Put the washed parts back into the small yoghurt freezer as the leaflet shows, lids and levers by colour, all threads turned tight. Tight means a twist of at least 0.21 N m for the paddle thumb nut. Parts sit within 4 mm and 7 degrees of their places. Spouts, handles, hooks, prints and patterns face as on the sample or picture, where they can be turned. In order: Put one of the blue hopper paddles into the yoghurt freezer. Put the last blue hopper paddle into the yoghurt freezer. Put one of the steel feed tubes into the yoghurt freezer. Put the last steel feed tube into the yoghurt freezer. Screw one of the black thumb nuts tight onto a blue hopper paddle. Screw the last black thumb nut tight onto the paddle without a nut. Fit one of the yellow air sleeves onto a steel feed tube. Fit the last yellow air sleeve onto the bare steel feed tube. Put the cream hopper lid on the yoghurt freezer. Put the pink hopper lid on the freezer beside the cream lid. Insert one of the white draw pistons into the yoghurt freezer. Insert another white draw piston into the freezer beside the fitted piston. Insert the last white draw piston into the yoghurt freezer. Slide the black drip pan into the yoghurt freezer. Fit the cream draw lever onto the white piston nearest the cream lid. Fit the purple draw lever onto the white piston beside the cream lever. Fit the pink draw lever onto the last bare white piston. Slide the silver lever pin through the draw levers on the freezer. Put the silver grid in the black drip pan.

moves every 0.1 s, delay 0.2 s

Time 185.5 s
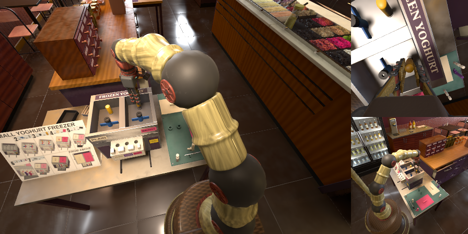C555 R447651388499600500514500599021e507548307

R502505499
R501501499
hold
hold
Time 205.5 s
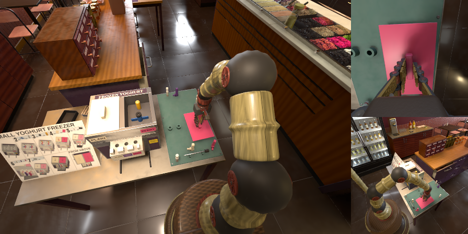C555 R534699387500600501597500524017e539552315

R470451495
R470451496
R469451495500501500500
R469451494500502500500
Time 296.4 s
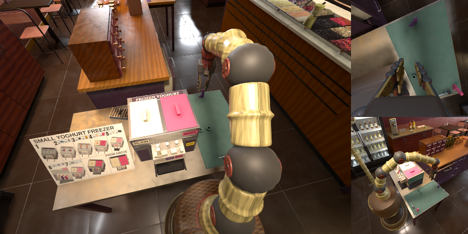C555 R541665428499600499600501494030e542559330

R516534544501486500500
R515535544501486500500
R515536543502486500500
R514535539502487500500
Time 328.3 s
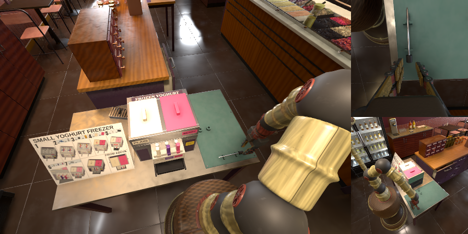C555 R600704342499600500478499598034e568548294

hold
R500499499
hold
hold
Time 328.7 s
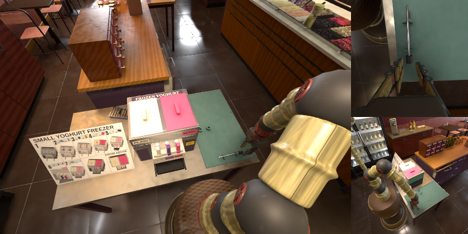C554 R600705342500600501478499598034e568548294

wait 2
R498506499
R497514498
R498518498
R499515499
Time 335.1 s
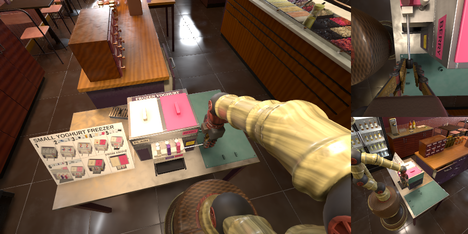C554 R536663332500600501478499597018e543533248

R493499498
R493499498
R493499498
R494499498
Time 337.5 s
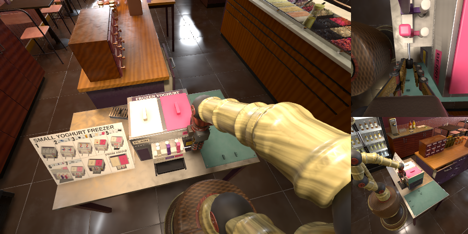C554 R521663329500600501478499597018e546533248

R493498499
R493498499
R493498499
R493499498
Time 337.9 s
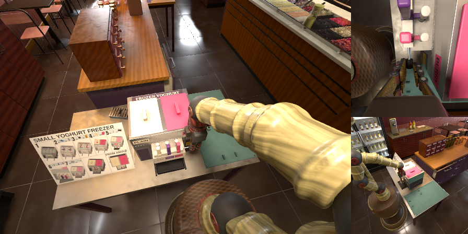C554 R519663329500600500478500597018e546533249

R493499498
R493498498
R494498499
R494498499
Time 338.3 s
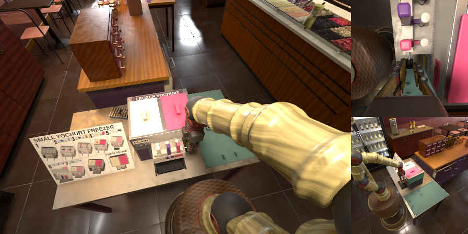C554 R516663328500600500478499597018e546533249

R493498499
R493498499
R493498499
R493498499
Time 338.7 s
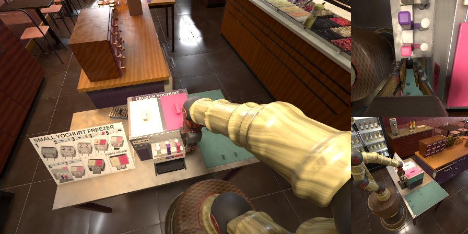C554 R514663328500600500478500597018e546533249

R494498499
hold
hold
R500499499500500500500
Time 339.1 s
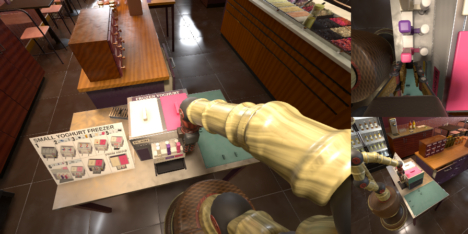C554 R512663327500600500477500597018e546533250

hold
hold
hold
R501498499
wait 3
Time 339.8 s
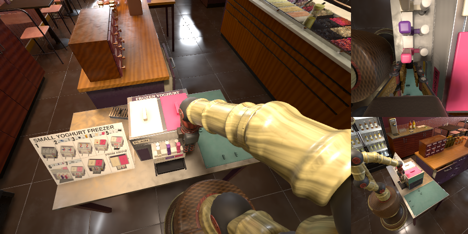C554 R512663327500600500477500597018e546532250

hold
hold
hold
hold
hold
R501499499500500500512
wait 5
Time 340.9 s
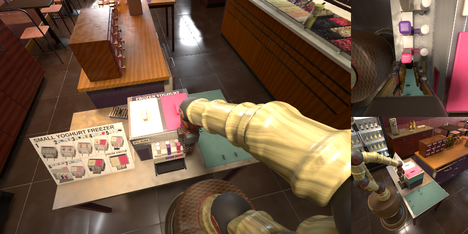C554 R512663327500600500477500597027e546532250

hold
hold
hold
hold
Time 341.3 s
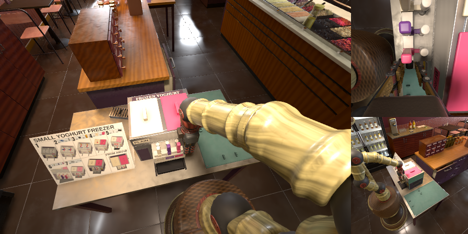C554 R512663327500600500477500597030e546532250

R502498500501500501500
hold
hold
hold
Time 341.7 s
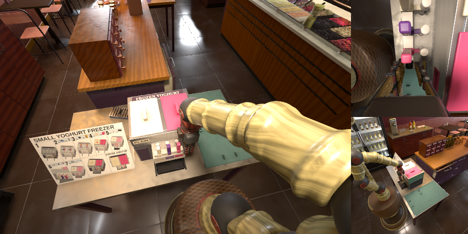C554 R512663327500600501477499597030e547533249

hold
R509489501500501500491
R515477504500503501500
R512460506500507502500
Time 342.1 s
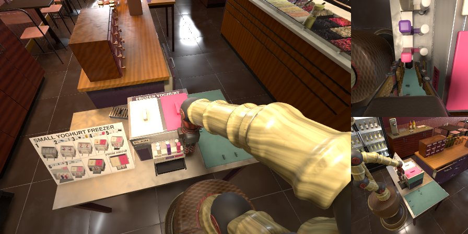C554 R513662327500600501478499597030e547532248

R502450508499510503500
R486447512499513503500
R472453516499514504500
R459464519500516505500
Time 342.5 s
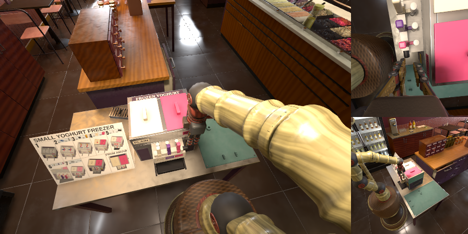C554 R514644331495600501490499600021e548532241

R451475521500517506500
R446484522500517506500
R445489523501517506500
R444493523501516506500
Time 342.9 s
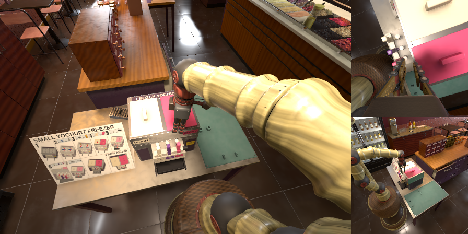C554 R496633339489599502513499599021e547530249

R444495522502516507500
R444495523502515507500
R444495523502515506500
R444496524502515506500
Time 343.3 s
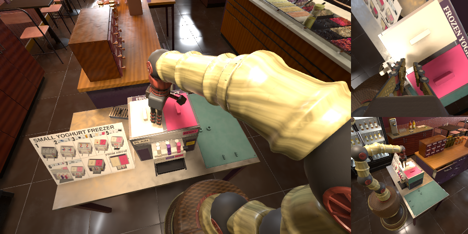C554 R474631348483598507534499594021e541529261

R444498525503515506500
R446501526503516506500
R448504528504516506500
R450510531504517506500
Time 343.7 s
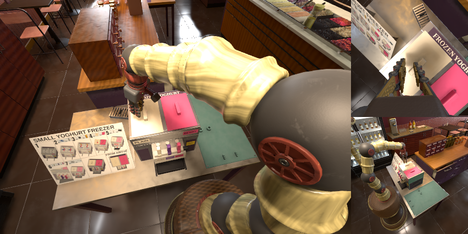C554 R451630358479597513553500585021e530531273

R452515533505517505500
R456521534505518505500
R459525535505518505500
R464530536506518505500
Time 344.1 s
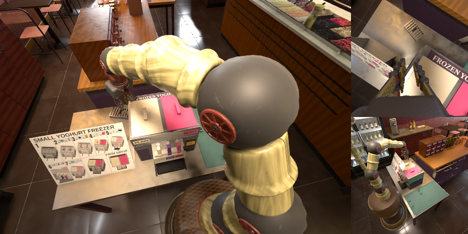C554 R432636371478595523572500570021e517536284

R467533536506518505500
R470536535506518505500
R471537535506518504500
R473540535507518503500
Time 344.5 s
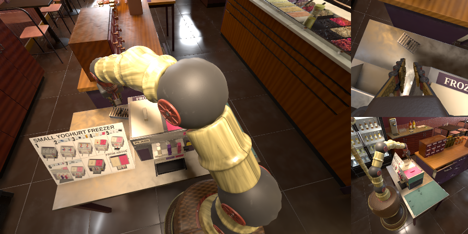C555 R419649386480592534587500549021e504545295

R475542534507518503500
R477544532507518503500
R479545531508518503500
R481547529508518502500
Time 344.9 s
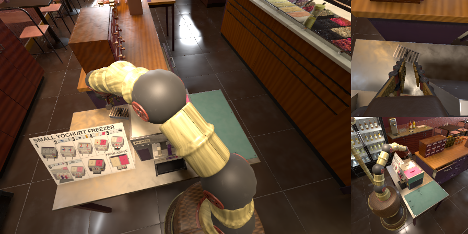C555 R409666400488588545597500526021e489559305

R484549526508518501500
R487551521507518501500
R490551516507517501500
R495543509505512501500
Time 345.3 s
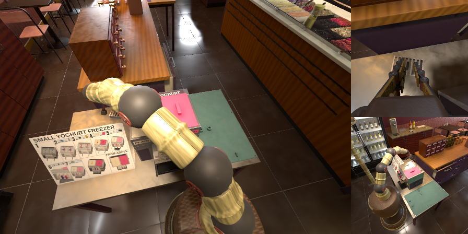C555 R402686411500584554600500501021e475579313

R498532502504507501500
R500516499
hold
R501499499
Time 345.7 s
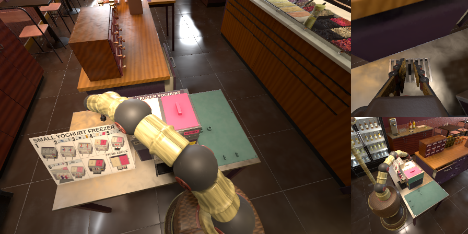C555 R401700413506581558599501488021e470592316

hold
hold
R501505498
R501512496500499500500
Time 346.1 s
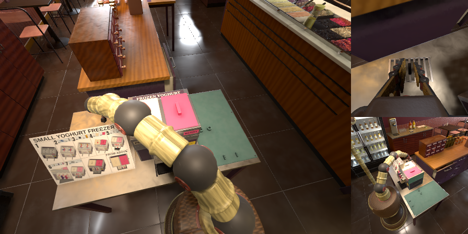C555 R401700413506581558599501489021e469592316

R501516496
R501513498
R501506500
R502501499
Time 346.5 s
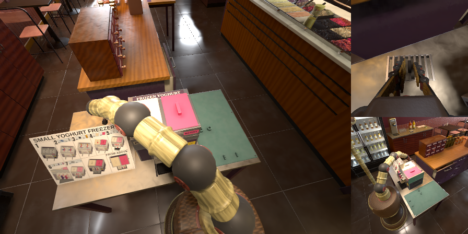C555 R401706412505581558599501490021e468595316

hold
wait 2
R501498500500500500479
hold
hold
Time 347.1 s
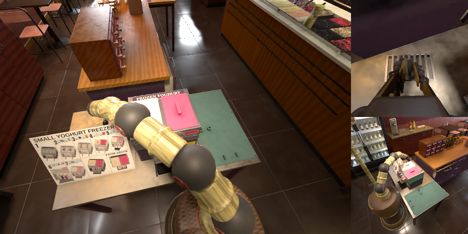C555 R401707412505581558599501490021e468596316

hold
hold
R501498499
hold
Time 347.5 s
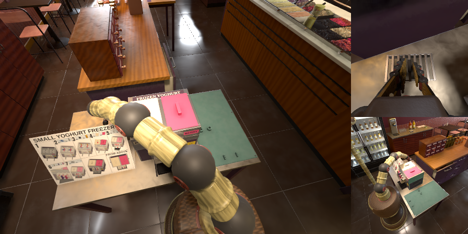C555 R401707413505581558599501490011e468596316

hold
hold
hold
hold
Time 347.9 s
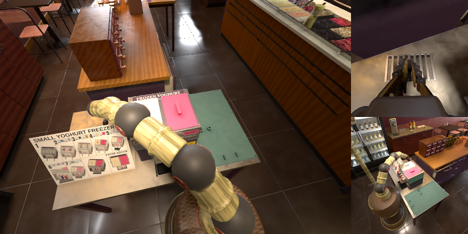C555 R401707412505581558599501490010e468596316

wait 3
R501497499
hold
hold
R501485499
R501472499
R501456499
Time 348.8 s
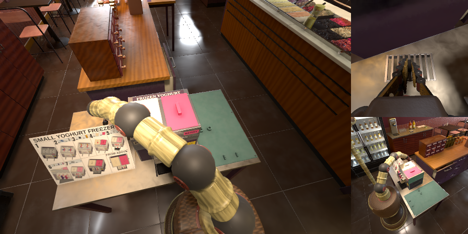C555 R401706412506581558599501490009e469595316

R502449499
R501443500
R501443499
R501443499
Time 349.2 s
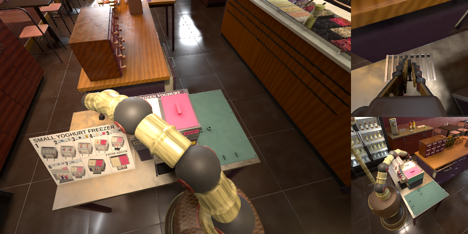C555 R400687412505581558599501490009e472584313

R501443499
R501443500
R501443500
R501443500
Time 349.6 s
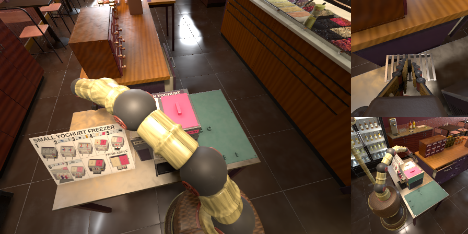C555 R400665412505581558599501490009e476574310

R501442499
R501442499
R501443499
R501445500
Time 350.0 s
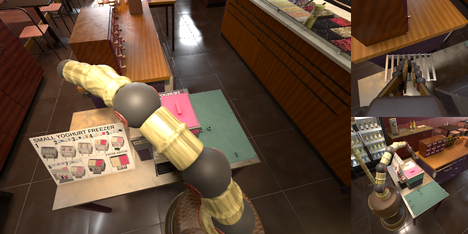C555 R400643412505581558599501490009e479567308

R501449500
R501458499
R502469499500500499500
R502483499
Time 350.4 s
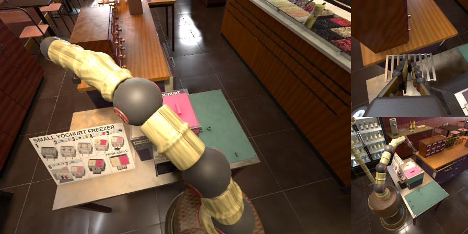C555 R400623412505581558599501490009e480563307

hold
R501497499
hold
hold
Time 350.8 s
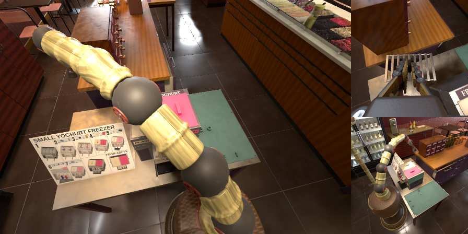C555 R400620412506581558599500490009e480563307

hold
hold
R502499499
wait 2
R502497498
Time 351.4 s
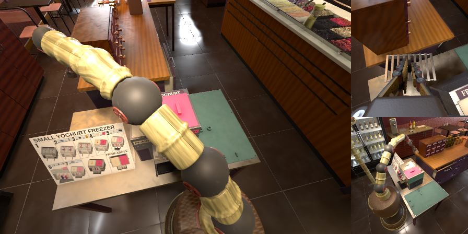C555 R400620412506581558599500490009e480563307

hold
hold
B498498500
B493494500
